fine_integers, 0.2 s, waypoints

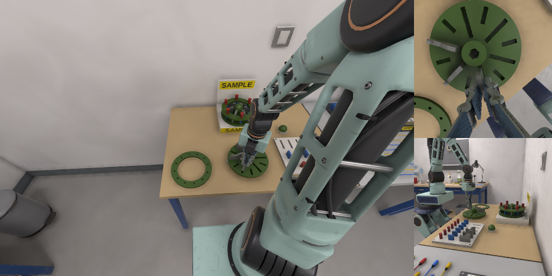R 349 -59 883, 0 0 -100, -51 -86 0, 7. Base. Camera -2 130 1462, 65 -4 -76, -6 -100 0
34863,-5905,88336,-30278,8375,24,672,0,0,0

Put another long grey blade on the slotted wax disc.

34863,-5906,87637,-30288,8360,-46,5,-10,-4,0
